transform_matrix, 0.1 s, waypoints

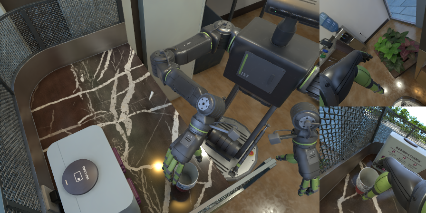R 591 18 1102, 19 22 -96, 97 -17 16, 96, tips 15 -12 123, 21 106 124, 4 106 126, -12 107 122, -28 103 103. L 380 277 1084, -1 -2 -100, -47 -88 2, 96, tips 15 13 123, 21 -106 124, 4 -106 125, -12 -107 121, -28 -104 102. Base. Camera 819 108 1822, -41 -36 -84, -66 75 -1
right matrix: 0.131 0.972 0.193 0.591 0.959 -0.174 0.224 0.018 0.252 0.155 -0.955 1.102; gripper: 0.096; thumb: 0.015 -0.012 0.123; index: 0.021 0.106 0.124; middle: 0.004 0.106 0.126; ring: -0.012 0.107 0.122; little: -0.028 0.103 0.103
left matrix: 0.883 -0.469 -0.009 0.380 -0.469 -0.883 -0.015 0.277 -0.001 0.017 -1.000 1.084; gripper: 0.096; thumb: 0.015 0.013 0.123; index: 0.021 -0.106 0.124; middle: 0.004 -0.106 0.125; ring: -0.012 -0.107 0.121; little: -0.028 -0.104 0.102
base: 0.000 0.000 0.000

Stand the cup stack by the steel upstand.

right matrix: 0.270 0.913 0.306 0.589 0.882 -0.362 0.301 0.017 0.385 0.189 -0.903 1.099; gripper: 0.095; little: -0.028 0.104 0.102
left matrix: 0.883 -0.469 -0.010 0.380 -0.469 -0.883 -0.015 0.276 -0.001 0.017 -1.000 1.083; middle: 0.004 -0.107 0.125; ring: -0.012 -0.106 0.122
base: 0.000 0.000 0.001
